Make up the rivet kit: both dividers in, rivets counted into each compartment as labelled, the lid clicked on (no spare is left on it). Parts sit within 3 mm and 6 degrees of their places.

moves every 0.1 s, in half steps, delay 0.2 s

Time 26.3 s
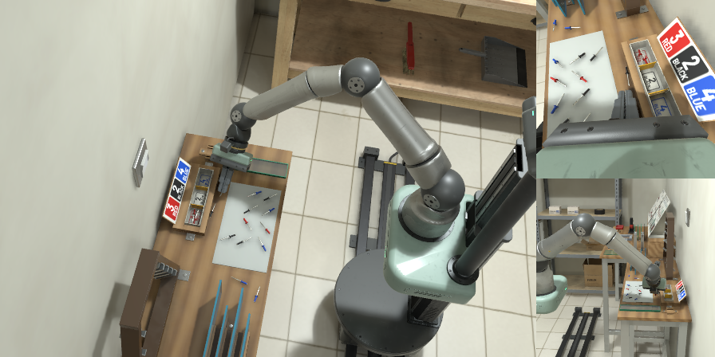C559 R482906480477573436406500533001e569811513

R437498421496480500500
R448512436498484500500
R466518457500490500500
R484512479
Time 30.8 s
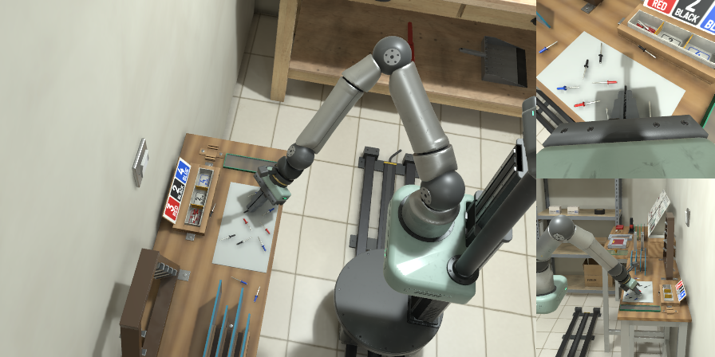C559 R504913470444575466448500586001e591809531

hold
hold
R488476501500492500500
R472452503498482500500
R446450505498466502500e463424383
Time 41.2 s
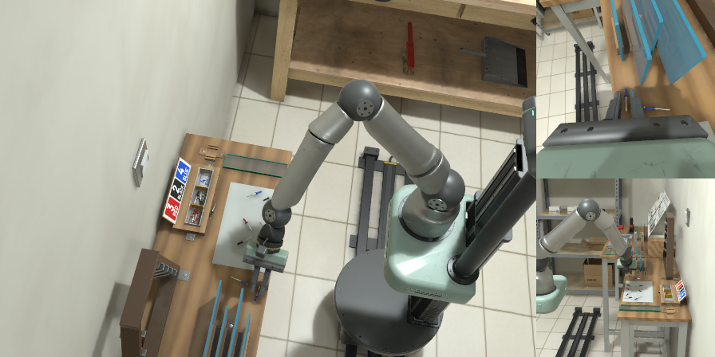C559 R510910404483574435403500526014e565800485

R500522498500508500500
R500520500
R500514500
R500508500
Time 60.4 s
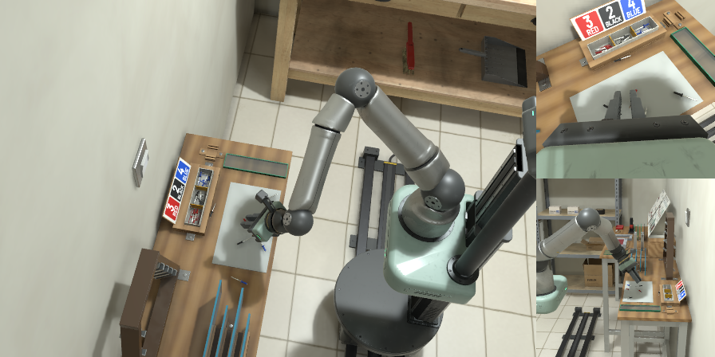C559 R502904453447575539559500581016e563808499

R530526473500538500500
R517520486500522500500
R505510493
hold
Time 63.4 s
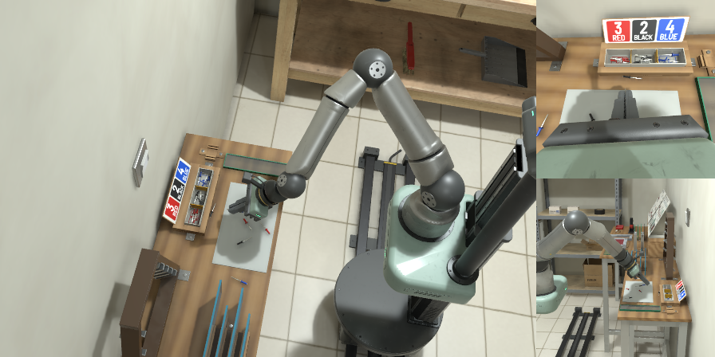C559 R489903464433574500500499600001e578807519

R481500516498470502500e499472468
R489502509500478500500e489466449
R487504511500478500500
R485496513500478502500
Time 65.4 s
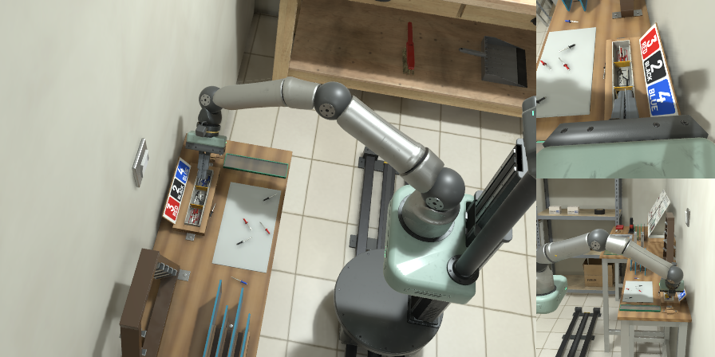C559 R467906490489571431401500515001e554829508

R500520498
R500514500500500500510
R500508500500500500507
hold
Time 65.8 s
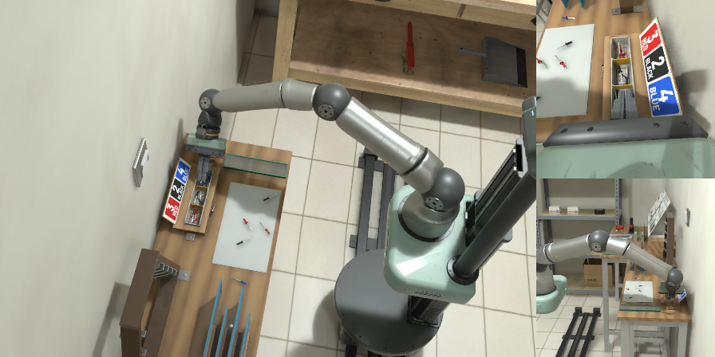C559 R467909490489571431401500515001e553831508

hold
hold
hold
R500484500
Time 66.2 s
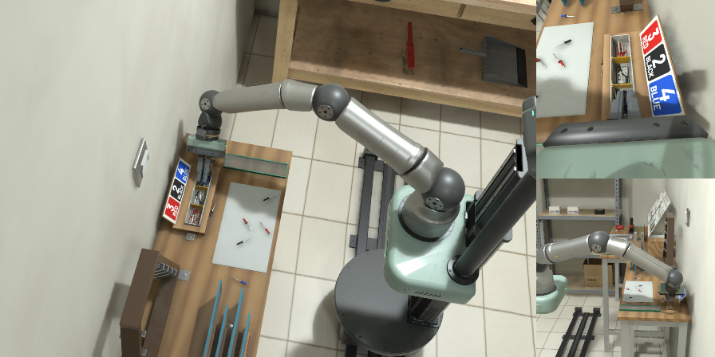C559 R467910490489571431401500515006e553832508

R502468502500504500507
R515468507500522500500
R531476513500542500515e555406503
R544482520500556500500
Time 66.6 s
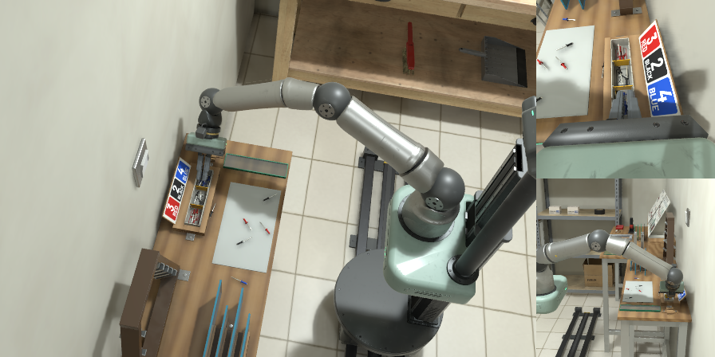C559 R467907490488571431401500516008e554829508

R548492524500562500509
R553498527500564500500
R555498527500566498510
R555500527500566498500
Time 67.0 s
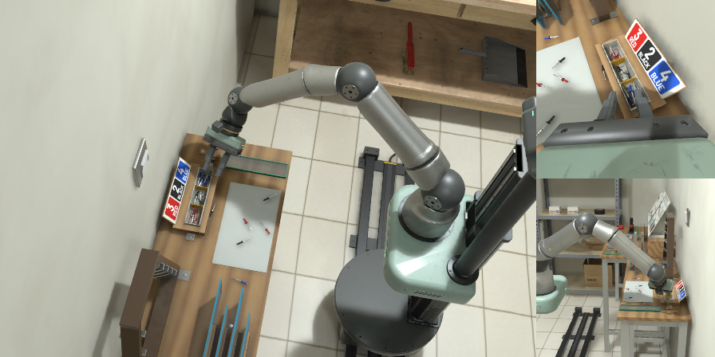C559 R476903494462571441415500553032e568808509

R555502527500562500510
R546504522500550500500
R534504517500536498500e539484512
R525504514500530498500e524486500
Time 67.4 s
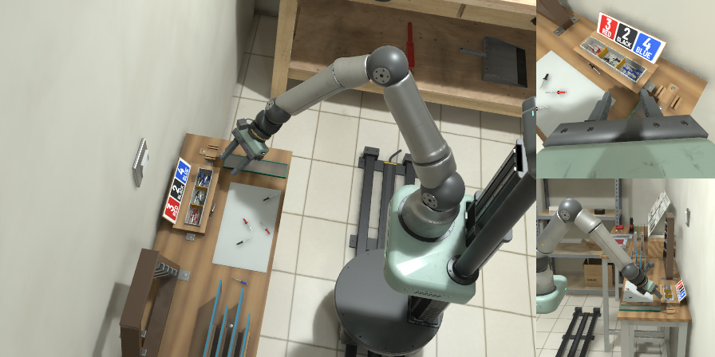C559 R488903500438571466451500587052e585795510

R527504512500530498509e510478475
R534508515500534498500e488468433
R536510517500540500500e475464404
R536510521500544500505e475472406
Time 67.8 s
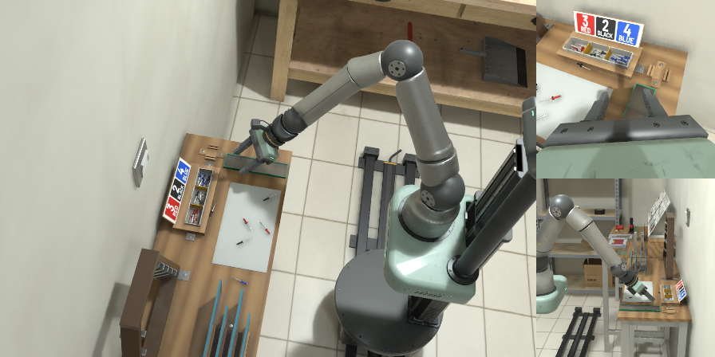C559 R495903504433572482475500597061e591791510

R534518523500542500500
R530528517502536500500
R519522510502522500500
R507510505
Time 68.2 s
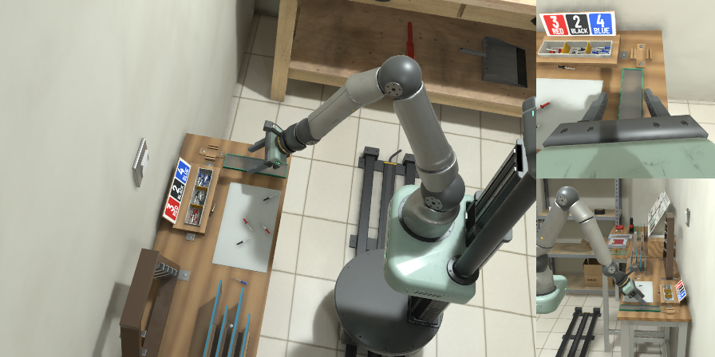C559 R503907508431572503506501600066e586785491

R500502504
hold
hold
hold
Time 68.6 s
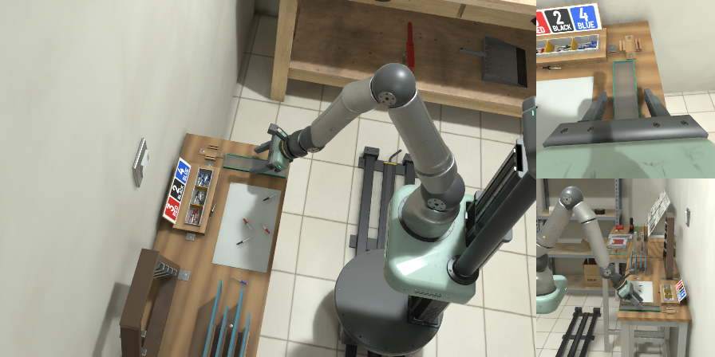C559 R505910509431572511515500599066e582786487

R502510500e487506491
R502520498e477512488
R500522498e477512490
R500516500e481510492
R500508500
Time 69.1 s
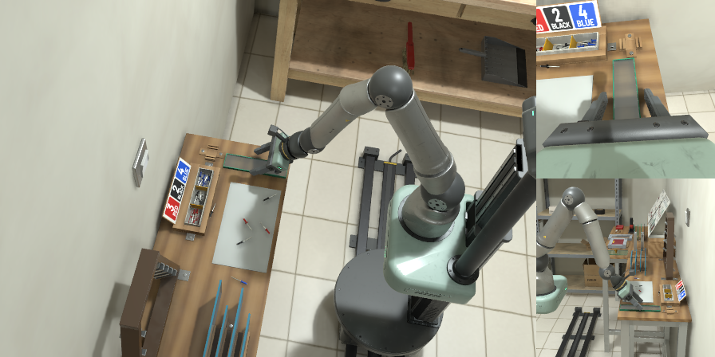C559 R506912509431572511515500599066e580787486

hold
hold
R500500500500500500460
R500500500500500500460
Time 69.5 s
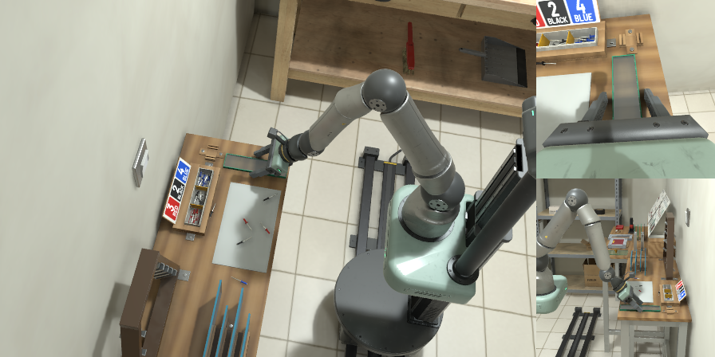C559 R506914509431572511515500599066e577789485

R500500500500500500460
R500500500500500500490
R500500500500500500490
R500500500500500500490
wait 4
R500480500
R498460498500498500500e528476481
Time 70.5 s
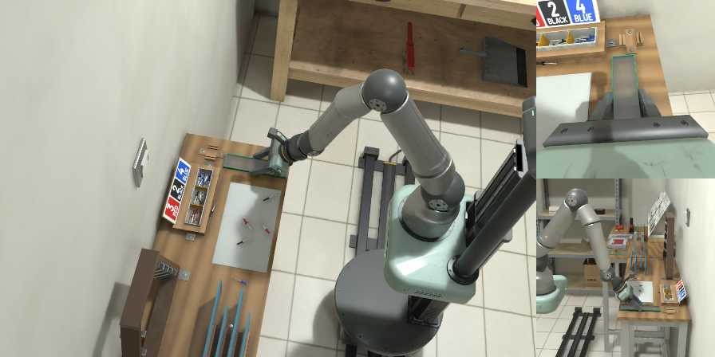C559 R506914509431572511515500599048e577789485

R480454484500480500500e527480489
R459462468500460500500e520492516
R448476459500448500500
R443484453498440500500
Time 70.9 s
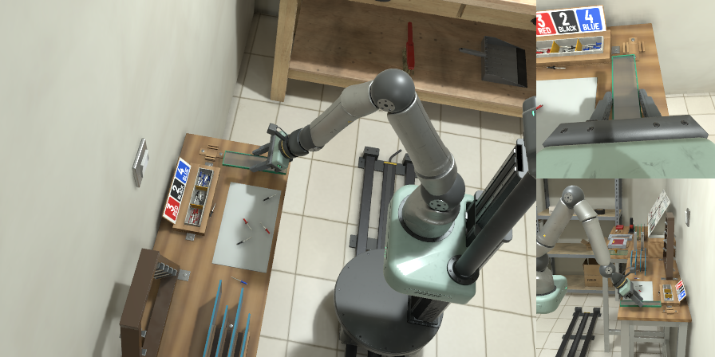C559 R504907507431572506509500600048e582785483

R441492449498436500500
R443496449500434500500
R443498447500434500500
R443500449500434500500
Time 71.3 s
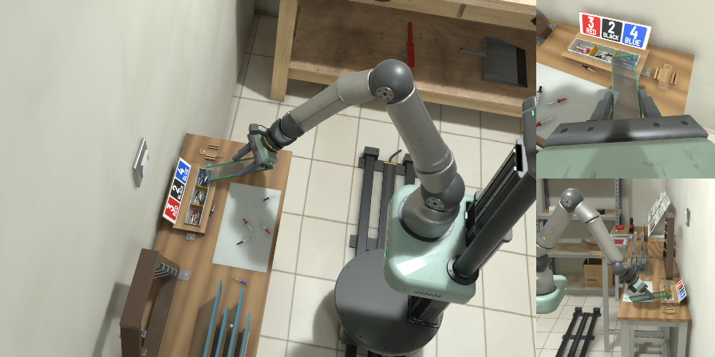C559 R491903497435572476466500594048e581789492

R445502451500434500500
R447504453500434500500
R448506455500434502500
R450508456500438502500
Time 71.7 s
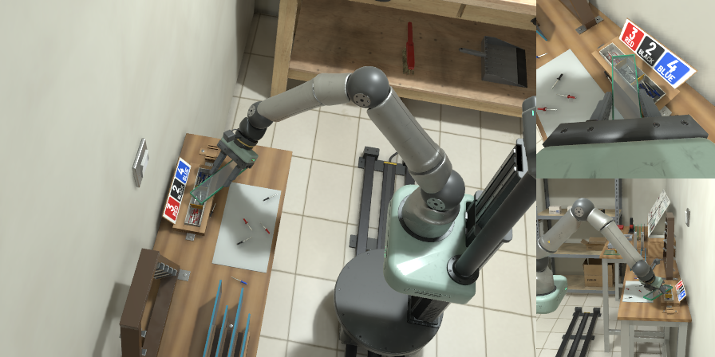C559 R479903486455572447425500566048e568800494

R459512464500448500500
R468514475500462500500
R483510488500480502500
hold
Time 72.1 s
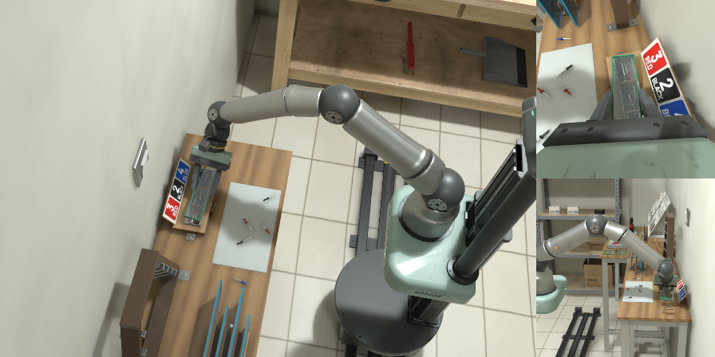C559 R468905477484572433403501525048e554818494

hold
R498500500
hold
R498498500498498500500
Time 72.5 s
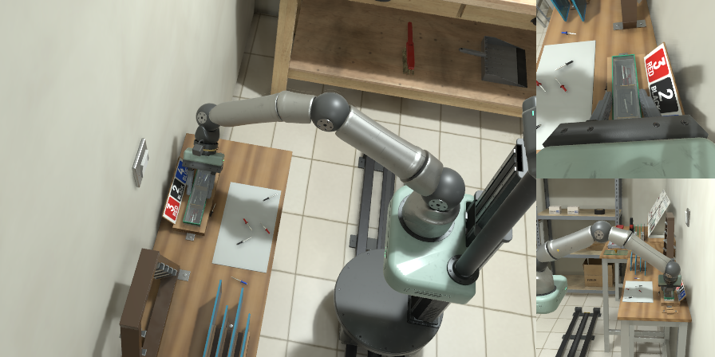C559 R466906475489572432401500516048e551823494

hold
R500504500
R502506500
R500508500
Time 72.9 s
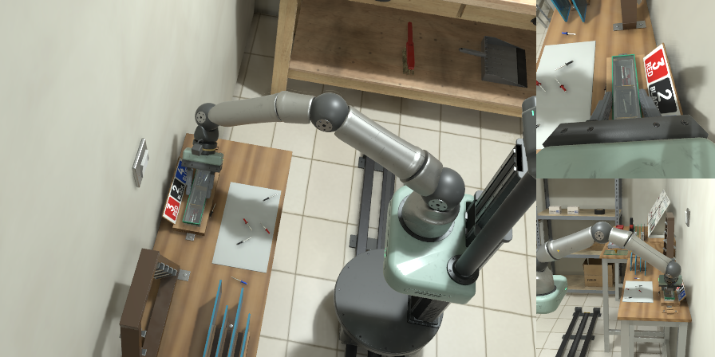C559 R466906475490572431401500515048e550824494

R500508500
R500512500
R498514500
R498518500
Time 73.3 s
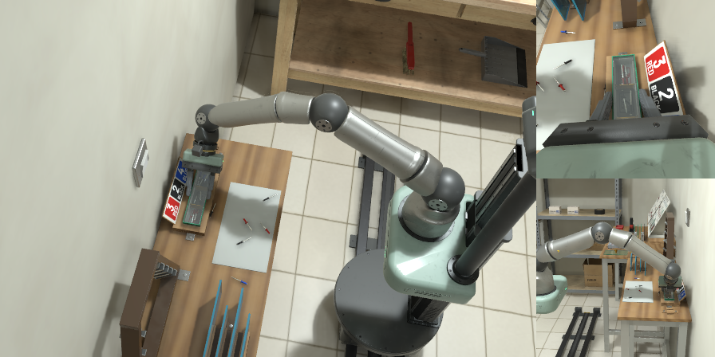C559 R466908475490572431401500515048e550825494

R498524500
hold
R498522500
hold
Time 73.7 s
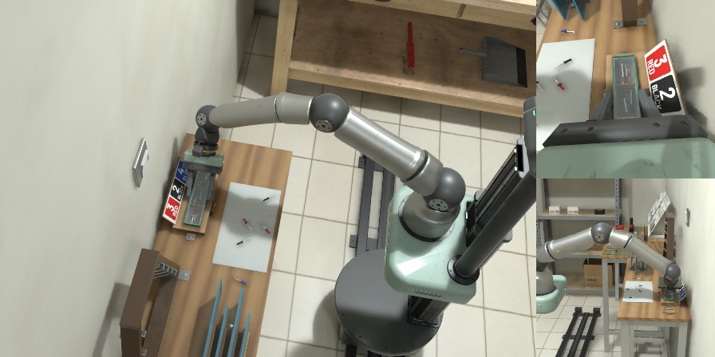C559 R466908475489571431401500515048e550826495

hold
R498514500
R498504500502500500514
hold
R498502500
hold
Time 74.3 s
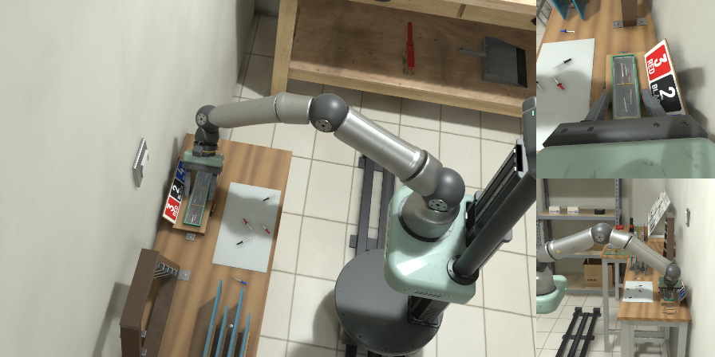C559 R466909475490571431401500515062e550826495

hold
hold
R502478500
R504458500500502500500
R518450498500508500500
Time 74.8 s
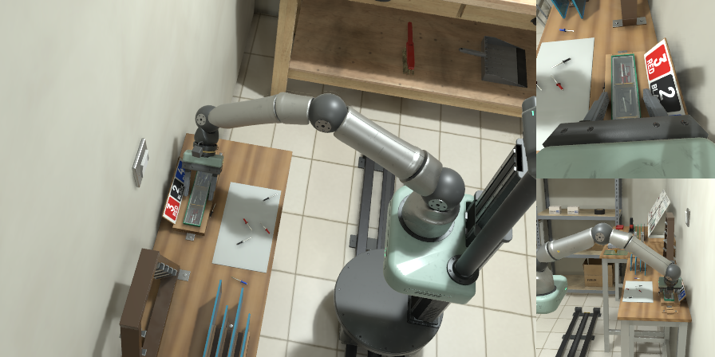C559 R466909475489572431401500515062e550826494

R536452499500516500500
R558452497500528500500
R576456495500534500500e581390481
R582460495500536500500
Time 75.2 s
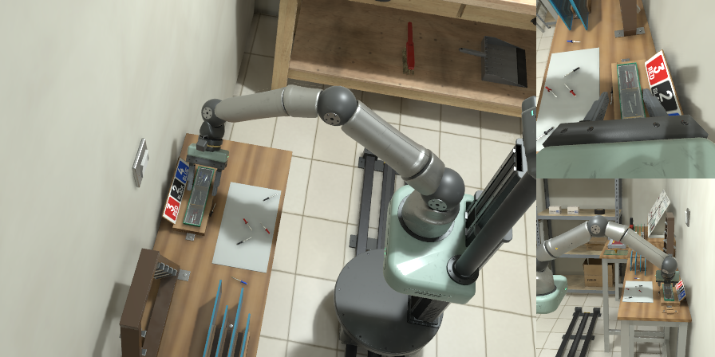C559 R470899475485572432402500521062e556814494

R578466495500536498500
R564476496500528498500
R544482496500518500500
R522492500500510500500
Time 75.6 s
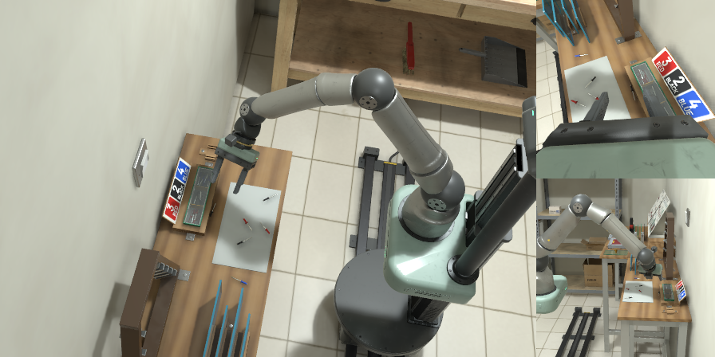C559 R487890474467572439412500548062e574792489

hold
hold
hold
hold
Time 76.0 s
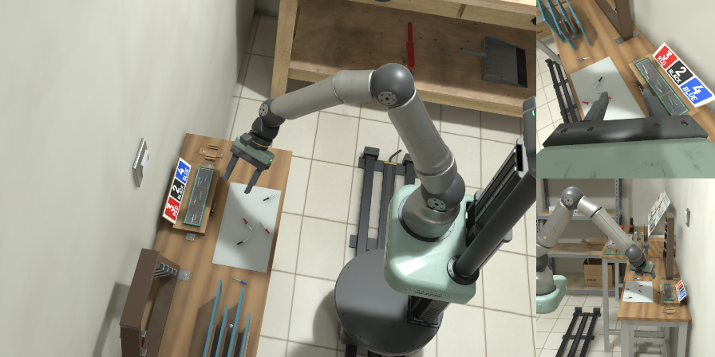C559 R493887474461572442417499556062e581787487

hold
hold
hold
hold
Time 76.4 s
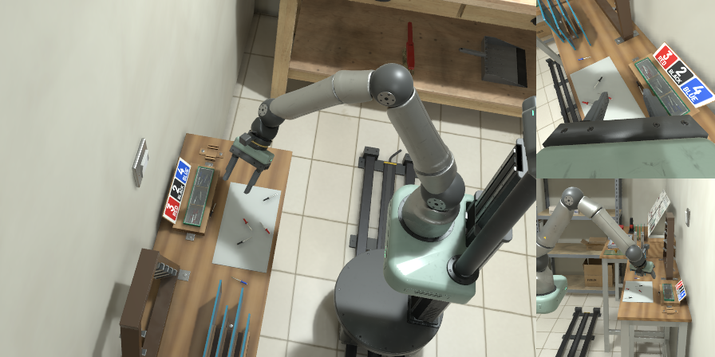C559 R493888474461572442417500555062e581787487

hold
hold
hold
hold
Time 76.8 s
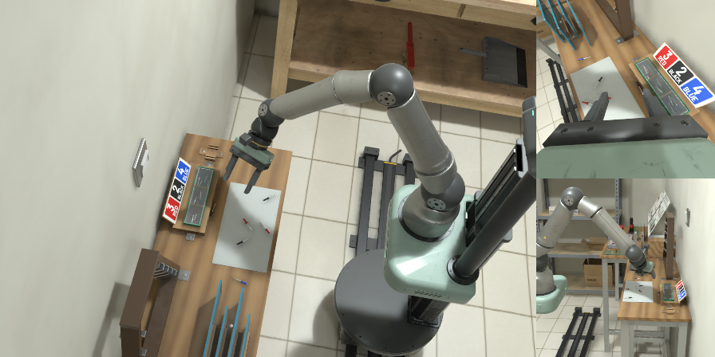C559 R493888474461572442417500555062e581787487

done
